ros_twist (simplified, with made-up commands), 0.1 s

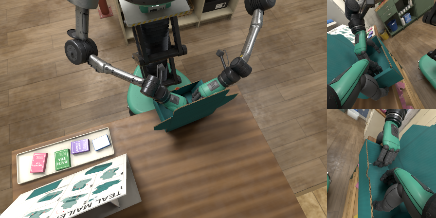R 424 -38 817, 0 1 -100, 49 87 1, 63, tips 14 7 124, 20 84 125, 4 85 125, -13 86 122, -28 88 109. L 410 84 822, 0 -8 -100, -11 99 -8, 41, tips 15 -20 124, 21 -76 125, 4 -76 125, -13 -75 122, -27 -74 109. Base. Camera 700 -198 1598, -35 12 -93, 32 95 1

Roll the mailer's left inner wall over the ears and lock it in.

right_twist: {linear: {x: 0.000, y: 0.000, z: 0.000}, angular: {x: 0.00, y: 0.00, z: 0.00}}
right_gripper: {position: 0.060}
right_thumb: {thumb_x: 0.000, thumb_y: 0.000, thumb_z: 0.000}
right_index: {index_x: 0.000, index_y: 0.000, index_z: 0.000}
right_middle: {middle_x: 0.000, middle_y: 0.000, middle_z: 0.000}
right_ring: {ring_x: 0.000, ring_y: 0.000, ring_z: 0.000}
right_little: {little_x: 0.000, little_y: 0.000, little_z: 0.000}
left_twist: {linear: {x: 0.000, y: 0.012, z: -0.003}, angular: {x: 0.09, y: 0.02, z: -0.01}}
left_gripper: {position: 0.031}
left_thumb: {thumb_x: 0.004, thumb_y: -0.018, thumb_z: -0.004}
left_index: {index_x: 0.000, index_y: 0.014, index_z: -0.001}
left_middle: {middle_x: -0.001, middle_y: 0.015, middle_z: -0.005}
left_ring: {ring_x: 0.000, ring_y: 0.000, ring_z: 0.000}
left_little: {little_x: 0.000, little_y: 0.000, little_z: 0.000}
cmd_vel: {linear: {x: 0.000, y: 0.000}, angular: {z: 0.00}}
